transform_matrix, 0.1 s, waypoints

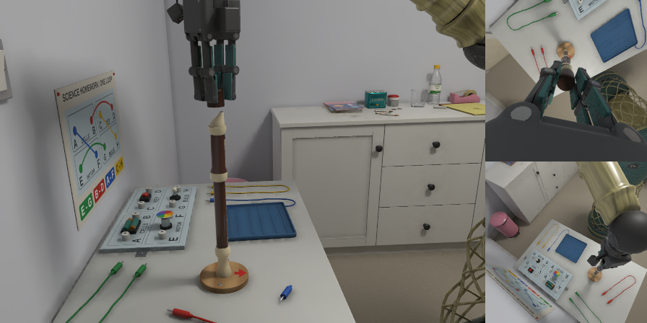R 884 -97 372, 1 -1 -100, -92 -38 -1, 27. Camera 1090 574 465, -34 -89 -30, -93 36 -3
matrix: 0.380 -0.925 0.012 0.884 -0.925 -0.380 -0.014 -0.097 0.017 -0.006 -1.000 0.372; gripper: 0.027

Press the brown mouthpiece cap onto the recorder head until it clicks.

matrix: 0.384 -0.923 0.020 0.884 -0.923 -0.384 -0.020 -0.098 0.026 -0.011 -1.000 0.346; gripper: 0.021
